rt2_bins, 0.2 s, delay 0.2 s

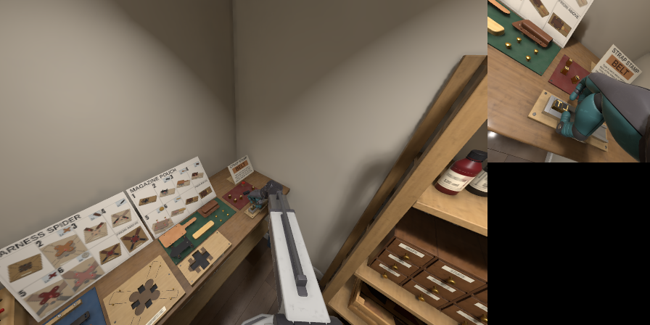R 659 -121 853, -4 3 -100, 91 42 -2, 11, tips 17 26 105, 17 69 106, 6 35 85, -8 31 75, -18 31 66. Base. Camera 38 143 1628, 79 -25 -56, -30 -95 0

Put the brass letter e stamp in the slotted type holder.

0 138 137 128 128 127 97 227 128 128 128 128 128 128 128 128 128 128 128 128 128 128 128 128 128 128
